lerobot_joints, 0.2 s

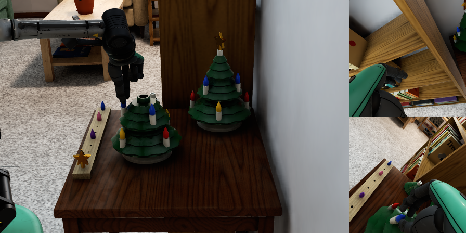R joints 57 89 -55 88 128 -72 -80, 441 -440 152, 4 3 -100, 35 94 4, 10, tips 14 35 124, 24 61 126, 6 60 125, -10 42 56, -22 42 50. L joints 109 11 -79 96 65 -98 80, 490 -84 323, 0 0 -100, -100 0 0, 96, tips 15 12 123, 21 -106 124, 4 -106 125, -13 -107 122, -28 -104 102. Torso joints 223. Camera 169 -1526 605, 31 85 -42, 93 -36 -3
{"right_j1.pos": 57.3, "right_j2.pos": 89.1, "right_j3.pos": -54.8, "right_j4.pos": 88.2, "right_j5.pos": 128.2, "right_j6.pos": -72.0, "right_j7.pos": -79.7, "right_grip.pos": 11, "right_thumb_x.pos": 14.1, "right_thumb_y.pos": 35.0, "right_thumb_z.pos": 124.4, "right_index_x.pos": 24.4, "right_index_y.pos": 61.3, "right_index_z.pos": 125.8, "right_middle_x.pos": 5.8, "right_middle_y.pos": 59.7, "right_middle_z.pos": 124.6, "right_ring_x.pos": -9.9, "right_ring_y.pos": 42.5, "right_ring_z.pos": 56.1, "right_little_x.pos": -21.9, "right_little_y.pos": 41.9, "right_little_z.pos": 50.5, "left_j1.pos": 109.4, "left_j2.pos": 11.0, "left_j3.pos": -78.9, "left_j4.pos": 95.6, "left_j5.pos": 64.8, "left_j6.pos": -97.6, "left_j7.pos": 80.3, "left_grip.pos": 100, "left_thumb_x.pos": 15.1, "left_thumb_y.pos": 12.0, "left_thumb_z.pos": 123.1, "left_index_x.pos": 21.1, "left_index_y.pos": -105.7, "left_index_z.pos": 124.2, "left_middle_x.pos": 4.0, "left_middle_y.pos": -106.2, "left_middle_z.pos": 125.3, "left_ring_x.pos": -12.5, "left_ring_y.pos": -106.9, "left_ring_z.pos": 121.6, "left_little_x.pos": -28.1, "left_little_y.pos": -104.4, "left_little_z.pos": 102.2, "t1.pos": 222.8}

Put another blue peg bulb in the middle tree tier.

{"right_j1.pos": 58.3, "right_j2.pos": 91.6, "right_j3.pos": -53.4, "right_j4.pos": 93.1, "right_j5.pos": 127.7, "right_j6.pos": -70.1, "right_j7.pos": -72.9, "right_grip.pos": 24, "right_thumb_x.pos": 14.2, "right_thumb_y.pos": 28.5, "right_thumb_z.pos": 124.4, "right_index_x.pos": 23.8, "right_index_y.pos": 67.4, "right_index_z.pos": 125.8, "right_middle_x.pos": 5.8, "right_middle_y.pos": 66.7, "right_middle_z.pos": 125.6, "right_ring_x.pos": -9.9, "right_ring_y.pos": 40.5, "right_ring_z.pos": 60.3, "right_little_x.pos": -21.4, "right_little_y.pos": 40.3, "right_little_z.pos": 55.2, "left_j1.pos": 109.3, "left_j2.pos": 11.1, "left_j3.pos": -78.9, "left_j4.pos": 95.6, "left_j5.pos": 64.8, "left_j6.pos": -97.6, "left_j7.pos": 80.3, "left_grip.pos": 100, "left_thumb_x.pos": 15.1, "left_thumb_y.pos": 12.0, "left_thumb_z.pos": 123.1, "left_index_x.pos": 21.1, "left_index_y.pos": -105.7, "left_index_z.pos": 124.2, "left_middle_x.pos": 4.0, "left_middle_y.pos": -106.2, "left_middle_z.pos": 125.3, "left_ring_x.pos": -12.5, "left_ring_y.pos": -106.9, "left_ring_z.pos": 121.6, "left_little_x.pos": -28.1, "left_little_y.pos": -104.4, "left_little_z.pos": 102.2, "t1.pos": 222.9}
